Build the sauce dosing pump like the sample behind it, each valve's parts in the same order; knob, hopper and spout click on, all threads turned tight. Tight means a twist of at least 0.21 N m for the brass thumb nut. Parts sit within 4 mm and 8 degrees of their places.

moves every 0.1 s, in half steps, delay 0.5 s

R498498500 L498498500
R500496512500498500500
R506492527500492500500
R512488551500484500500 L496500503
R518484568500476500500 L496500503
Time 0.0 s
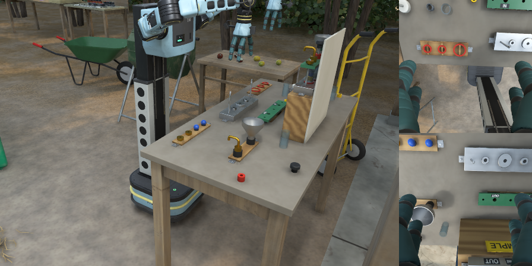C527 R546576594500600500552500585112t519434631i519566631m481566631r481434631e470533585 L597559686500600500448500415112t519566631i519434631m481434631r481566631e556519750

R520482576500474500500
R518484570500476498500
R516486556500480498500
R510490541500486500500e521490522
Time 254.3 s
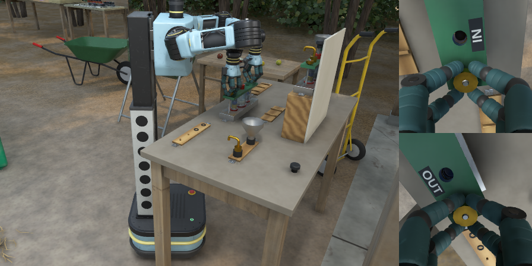C527 R539622605500600500556500417001t520491631i519509631m481511630r481491631e540544532 L572622655500600500421500562008t519513630i519488630m481489630r481512630e533559721

R498500498500364500500e500506498 L498500498500362500500
R498500500500362500500r500503500 L498498500500364500500
R498498500500362500500 L498498500500364498500
R498498500500364500500e502506498 L498498500500364498500e498496498
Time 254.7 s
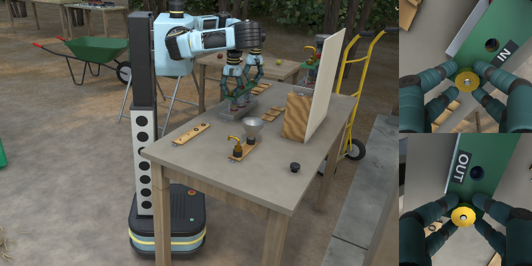C527 R539622605500600500599500484015t518484631i519516631m481520631r481482631e540545532 L572622655500600500401500486018t518517631i519483631m481484631r481516631e533559721

R498500498500364500500t500501500 L498498498500362500500
R498500498498364498500 L498498498500362500500
R498500498498364498500e501500504 L498500498500364500500
R498498500500364498500 L498500498500364500500e502500498
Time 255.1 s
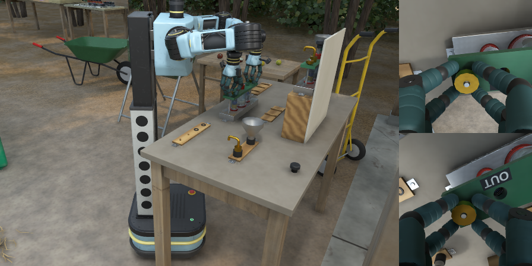C527 R539622605500600500578500562015t518484631i519515631m481515631r481484631e540546531 L572622655500600500444500417014t518515631i519484631m481484631r481515631e533560721

R498500500500362500500 L498498500500364500500
R498498500500362500500 L498498500500364500500
R498500498498364500500 L498500498500364500500
R498498498498364498500e500508502 L498500498500362500500e502498498
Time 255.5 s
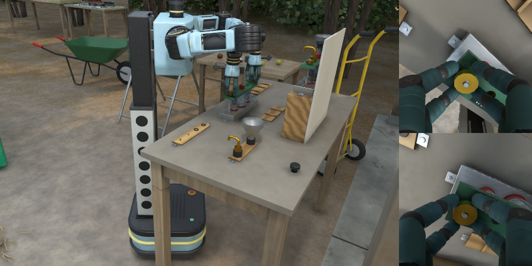C527 R539622605500600500506500600014t518485631i519515631m481515631r481485631e541548531 L572622655500600500524500403014t518515631i519485631m481485631r481515631e533559721

R498500498500364500500 L498498498500362500500
R498500500500362500500e500500498 L498498500500364500500
R498498500500364500500 L498498500500364500500
R498500500500364498500 L498498500500364500500
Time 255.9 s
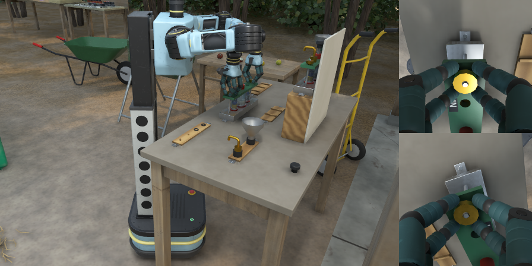C527 R539622605500600500430500571014t518485631i519516631m481515631r481485631e541548531 L572622655500600500588500452014t518515631i519485631m481485631r481515631e533559721

R498500500500364498500 L498500500500362500500
R498500498500362500500t500505500i500495500m500495500r500505500e500502498 L498500498500362500500t500495500i500505500m500505500r500495500
R498498498500362500500 L498500498500364500500
R498498498500378500500t500505500m500501500r500505500 L498498498500380500500t500495500i500505500m500505500r500495500
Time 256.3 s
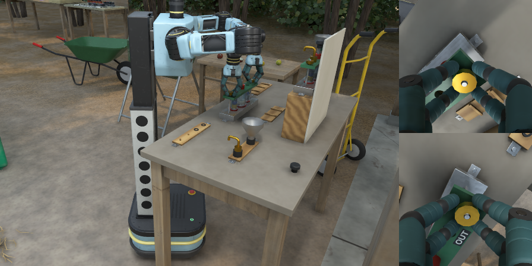C527 R539622605500600500400500496014t518485631i519515631m481515631r481485631e541549530 L572622655500600500594500533014t518515631i519485631m481485631r481515631e533559721

R498498498500456498500t500506500i500495500m500502500r500505500 L498498500500456500500t500499500i500500501m500505500r500495500e502498498
R500500498500544498500t500505500i500495500r500500499 L500498500498544500500i500499500m500499500r500495500
R500500498500608500500t500505500i500495500e500496500 L500498500500608500500m500499500r500495500
R500500498500632500500t500501500m500499500r500502500 L500500498500632500500t500498499i500503499m500502499r500499499
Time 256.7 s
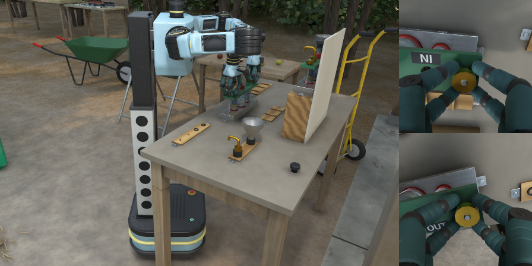C527 R539622605500600500436500424012t518486631i519515631m481515631r481486631e541550531 L572622655500600500538500592013t518514631i519485631m481485631r481515631e533559721

R500500498500638500500t500505497i500494497m500493497r500509497e500492500 L498500498500636500500t500494498i500510497m500509497r500494497
R496500499500638500500t500509495i500489494m500486495r500515495 L498500498500636500500t500490496i500516493m500515494r500489494
R496500501502636500500t500511494i500485492m500482492r500517492 L496498499500636500500t500489495i500518492m500516493r500486493
R496500501502636500500e500498500 L498498500500638500500r500486493e499496496
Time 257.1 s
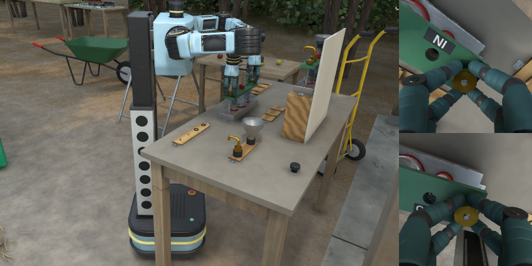C527 R539622605501600500467500406000t518493632i519509631m481514631r481489632e541550530 L572622655500600500503500600006t518511631i519488632m481490631r481509631e533559721

R498498500502636500500i500486493m500484493 L498498500500638500500
R498498502500638500500e500494502 L498496500500638498500
R498498502500638500500 L498498500500636498500
R499498504500638500500e501492506 L498498502500636498500
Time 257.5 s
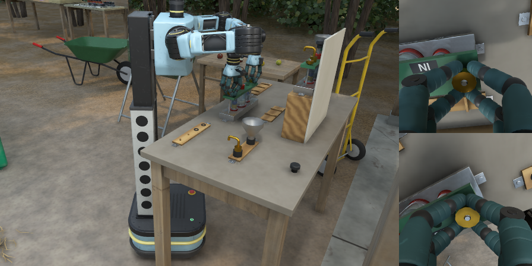C527 R539622605500600500409500459000t519495631i519507631m481514631r481491631e541549531 L572622655500600500575500567003t519509631i519490631m481493630r481506630e533559721

R499498504502636500500 L498498502500636500500
R501498504502636500500 L500498502500638500500
R501498504502636500500e500496500 L500498502500638500500e499494496
R503498504502638500500 L500498502500636498500
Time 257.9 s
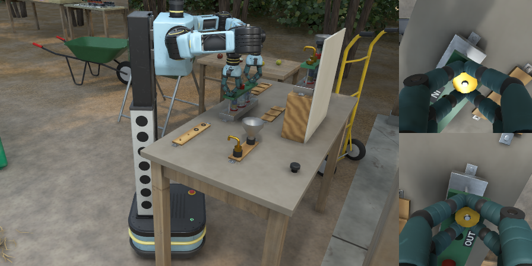C527 R539622604501600500408501540000t519495630i519506630m481513631r481493630e541548531 L572622655500600500599500489000t519505629i519492630m481494630r481506630e533559721

R503498504502638500500 L500498502500636498500
R505498503502638500500e498494502 L500498502500636500500
R505498503502636500500 L500498502500638500500
R504498501500636498500 L500498500500638500500
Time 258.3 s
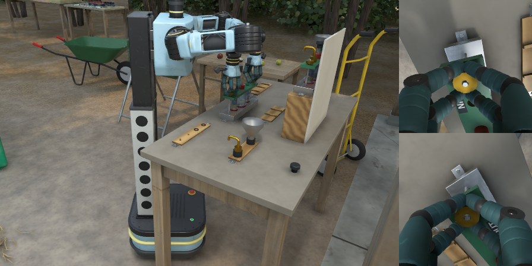C527 R539622604500600500468500595000t519495630i519506630m481512630r481493630e541548531 L572622655500600500559500419000t519505629i519492630m481494630r481506630e533560721

R504498501500638500500e499492504 L500498500500638500500
R504498501500638500500 L500498500500636500500e500494500
R504498499502638498500 L500498500500636500500
R504498499502636498500 L500498500500636500500
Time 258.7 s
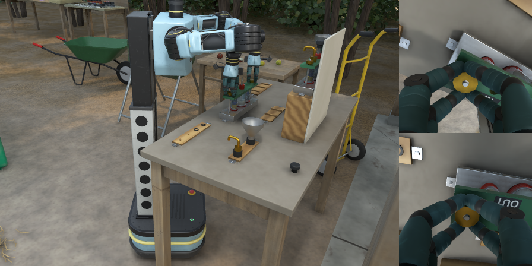C527 R538622605500600500549500587000t519495631i519506630m481512630r481492630e541547531 L571622655500600500480500402000t519505629i519492630m481494630r481506630e533559721

R504498499502636498500 L500498500500636500500
R504498497500638500500i500487493e500496498 L500498500500638500500t499494498
R502498498500638500500t500505497i500492496m500491496r500510495 L500498500500638500500t499498499i500508496m500507496r500491496
R502498498500622500500t500497499i500502499m500498499r500501498 L500498500500622500500t499505501i500499499m500498499r500501499
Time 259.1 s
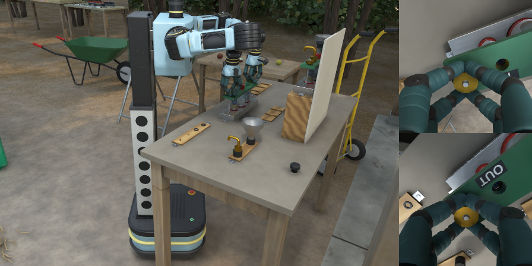C527 R538622605500600500597501523000t519495631i519506630m481511630r481492631e541546532 L572622655500600500414500449000t519505629i519492630m481494630r481506630e533560720

R502500498500544498500t500491500i500509500m500504500r500494500e498492502 L498498500500544500500t499509502i500493501m500491501r500508501
R500498498500456498500i500509501m500504501r500494500 L498498500500456500500t499509502i500492501m500491501r500509501
R500498500500392500500t499493501i500509502m500504501r500495501 L498498502500392500500t499508502i500492501m500491502r500509501e498496500
R498498500500370500500r500497501 L498498502500368500500t500506501i500496501m500495501r500505500
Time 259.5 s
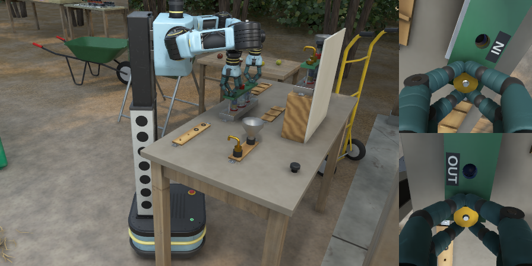C527 R539622605500600500582500443000t519495631i519506630m481511630r481492631e541545532 L572622655500600500404500530000t519505629i519493630m481494630r481506630e533559720

R498500500500364500500i500502500m500501500 L498498500500364500500t500501500i500499500m500499500r500501500
R498500498500364500500e502506498 L496498499500364500500i500501500r500499500
R498500498500362500500r500501500 L496500499500364500500
R498500498500364500500 L498500498500362500500t500499500
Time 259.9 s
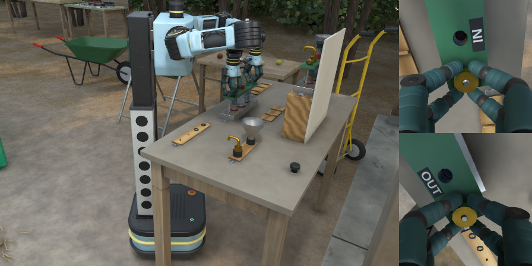C527 R539622605500600500557500418007t519488630i519511630m481513630r481486631e540544532 L572622655500600500421500562009t519513631i519488631m481488630r481512631e533560721

R498500500500364498500e500502502 L498500498500362500500t500499500
R498500500500364498500t501501500 L498498498500362498500
R498498500500362500500 L498498500500364498500
R498498498498370500500e501508496 L498498500500372500500e502496498
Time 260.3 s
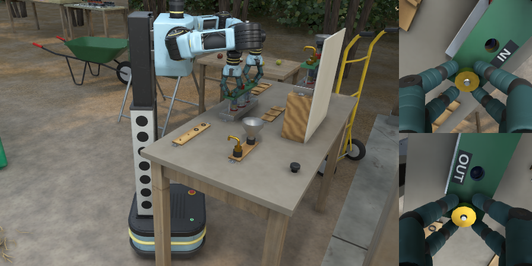C527 R539622605500600500599500484015t518484631i519515631m481515631r481483632e541546531 L572622655500600500401500486016t518517631i519484631m481484631r481516631e533559721

R498498498498410500500 L498498500500410500500
R498500500500454500500 L498498498500454500500
R498500500500486500500 L498500498
hold
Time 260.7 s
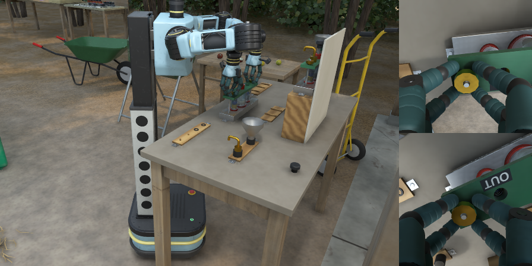C527 R539622605501600500578499562015t518484631i519515631m481515631r481484632e541546531 L572622655500600500444500417014t518515631i519485631m481485631r481515631e533560721

hold
R498498498500454498500 L498498500500454500500
R498498498500408500500e500500498 L498498500500408500500
R498500498500374500500 L498498500500374500500
